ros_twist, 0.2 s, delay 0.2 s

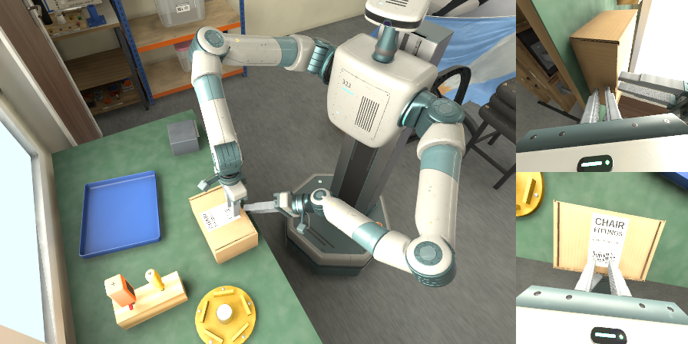R 629 -75 895, 1 0 -100, -23 -97 0, 30. L 580 -57 858, 57 -73 -38, 46 -11 88, 13. Base. Camera 951 411 1815, -41 -46 -78, -74 68 -1

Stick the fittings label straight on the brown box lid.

right_twist: {linear: {x: -0.006, y: -0.078, z: 0.197}, angular: {x: 0.00, y: 0.00, z: 0.00}}
right_gripper: {position: 0.070}
left_twist: {linear: {x: -0.052, y: 0.131, z: 0.150}, angular: {x: 0.00, y: 0.00, z: 0.00}}
left_gripper: {position: 0.055}
cmd_vel: {linear: {x: 0.000, y: 0.000}, angular: {z: 0.00}}
